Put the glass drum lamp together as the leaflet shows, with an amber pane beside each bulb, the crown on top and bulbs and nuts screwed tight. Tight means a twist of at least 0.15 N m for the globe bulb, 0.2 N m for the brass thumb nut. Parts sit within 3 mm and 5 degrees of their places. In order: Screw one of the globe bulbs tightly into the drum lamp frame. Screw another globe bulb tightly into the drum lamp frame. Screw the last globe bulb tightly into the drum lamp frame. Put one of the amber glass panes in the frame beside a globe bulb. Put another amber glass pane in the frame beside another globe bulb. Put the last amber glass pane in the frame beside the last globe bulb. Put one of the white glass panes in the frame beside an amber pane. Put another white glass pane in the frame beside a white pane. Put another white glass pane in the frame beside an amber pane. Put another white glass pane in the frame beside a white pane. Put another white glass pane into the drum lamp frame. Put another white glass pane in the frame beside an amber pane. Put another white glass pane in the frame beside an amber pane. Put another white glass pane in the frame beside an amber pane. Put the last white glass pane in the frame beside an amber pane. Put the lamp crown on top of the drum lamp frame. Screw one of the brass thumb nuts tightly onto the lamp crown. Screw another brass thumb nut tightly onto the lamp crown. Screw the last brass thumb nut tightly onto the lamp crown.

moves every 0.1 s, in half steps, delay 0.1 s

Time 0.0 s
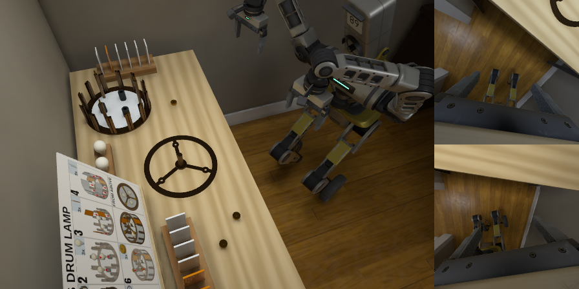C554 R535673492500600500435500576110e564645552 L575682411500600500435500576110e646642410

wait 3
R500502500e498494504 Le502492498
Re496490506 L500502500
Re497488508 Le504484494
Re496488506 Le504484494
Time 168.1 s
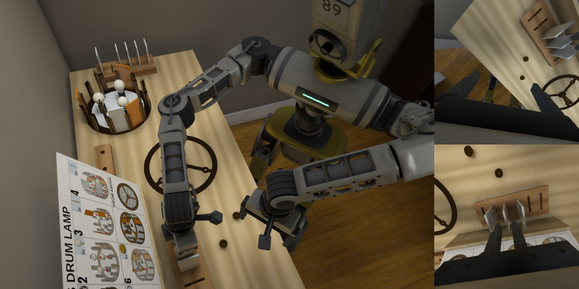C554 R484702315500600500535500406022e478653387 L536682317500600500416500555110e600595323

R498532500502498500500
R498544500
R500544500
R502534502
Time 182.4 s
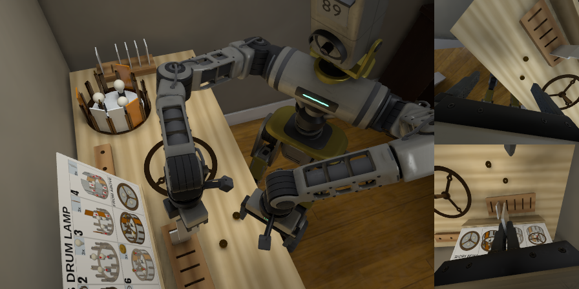C554 R489669321499600499550500413005e478627388 L536682317500600500416500555110e600595323

R503496628502462500500
R505500628502462500500
R506502630502462498500e460508607
R506502630502462498500e470508609
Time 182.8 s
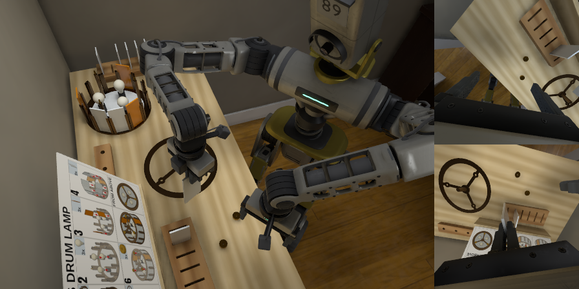C554 R489668348499600499572500430005e464628411 L536682317500600500416500555110e600595323

R504500630502462500500e478512612
R497502629502462500500e488518613
R491502627502466498500e497522625
R479502626502470498500
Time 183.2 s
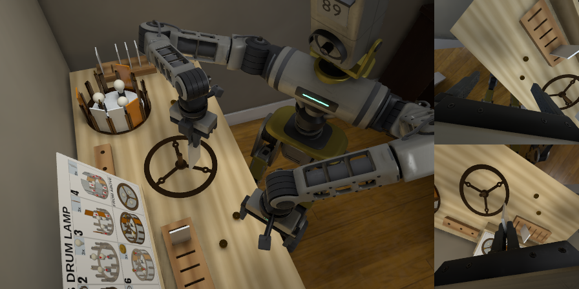C554 R489668375499600499588500453005e459631435 L536682317500600500416500555110e600595323

R467500623502474500500
R455500620502478500500
R446502616502482500500
R434502609502486500500
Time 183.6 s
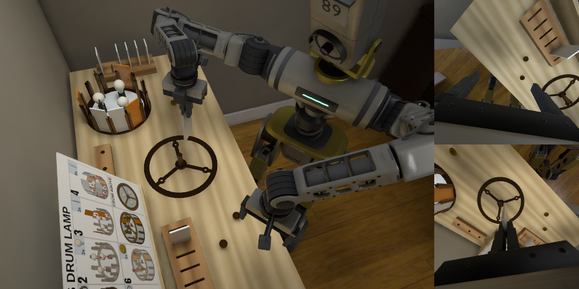C554 R482668401500600499595500470005e464637464 L536682317500600500416500555110e600595323

R425500604502490500500
R419502600502494500500
R415502599500496500500e561508568
R415500597500496500500e559488560
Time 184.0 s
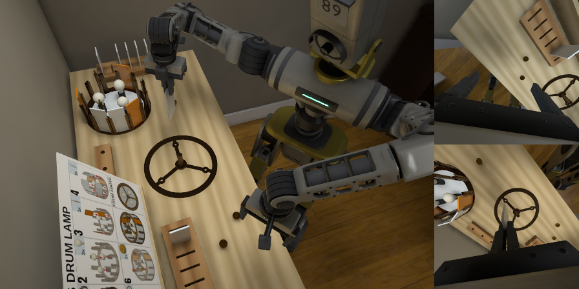C554 R466668424500600499597500476005e477644486 L536682317500600500416500555110e600595323

R415500597502496500500e558466550 Le498498502
R413502597502496502500e551452538
R413504597500496502500e544442527
R419522592500496502500e535444517
